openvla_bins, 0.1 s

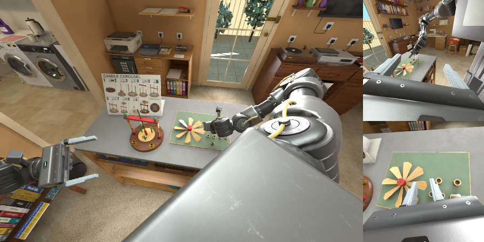R 166 18 800, -12 -5 99, 99 -12 11, 32. L -281 112 411, 95 -19 25, 28 89 -37, 110. Base. Head -39 50. Camera 755, 0 -64 -76

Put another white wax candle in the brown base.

139 130 127 129 137 139 73 128 128 128 128 128 128 255 128 128 128 128 128
